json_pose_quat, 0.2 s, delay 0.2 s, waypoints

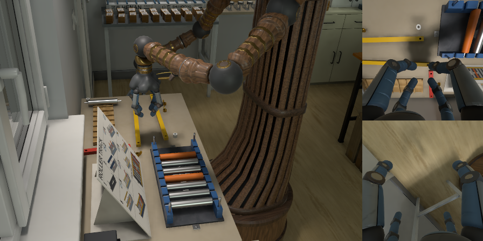R 417 -621 559, 0 0 -100, 0 100 0, 195, tips 0 -110 179, 109 0 179, 0 109 179, -109 0 179. L 595 108 938, -1 1 -100, -58 82 1, 48, tips 0 34 179, 34 0 179, 0 -34 178, -33 0 178. Base. Camera 992 1494 1753, -32 -80 -51, -93 35 3
{"right": {"position": [0.417, -0.621, 0.559], "rotation": [0.001, 0.000, -1.000, -0.001], "gripper": 0.195, "thumb": [0.000, -0.110, 0.179], "index": [0.109, 0.000, 0.179], "middle": [0.000, 0.109, 0.179], "ring": [-0.109, 0.000, 0.179]}, "left": {"position": [0.595, 0.108, 0.938], "rotation": [0.005, 0.302, -0.953, -0.006], "gripper": 0.048, "thumb": [0.000, 0.034, 0.179], "index": [0.034, 0.000, 0.179], "middle": [0.000, -0.034, 0.178], "ring": [-0.033, 0.000, 0.178]}, "base": [0.000, 0.000, 0.000]}

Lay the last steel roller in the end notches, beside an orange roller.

{"right": {"rotation": [0.000, 0.000, -1.000, 0.000]}, "left": {"position": [0.628, 0.011, 0.921], "rotation": [-0.001, 0.297, -0.955, 0.002], "index": [0.034, 0.000, 0.178], "middle": [0.000, -0.034, 0.179], "ring": [-0.034, 0.000, 0.179]}}
